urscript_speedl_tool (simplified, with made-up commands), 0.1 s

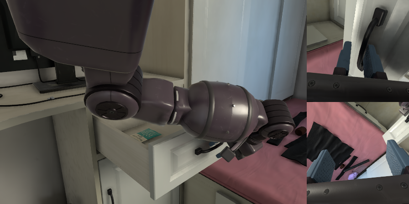R 422 -3 486, 0 100 0, -100 0 8, 94. L 176 304 543, -47 69 54, -45 -72 53, 25. Camera 369, -1 30 96, 100 3 0

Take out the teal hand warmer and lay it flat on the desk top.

right: speedl(in_tool([0.000, 0.000, 0.000, 0.00, 0.00, 0.00]), a=5)
right: rq_move(0)
left: speedl(in_tool([0.002, 0.006, -0.128, 0.06, -0.20, -0.21]), a=5)
left: rq_move(187)
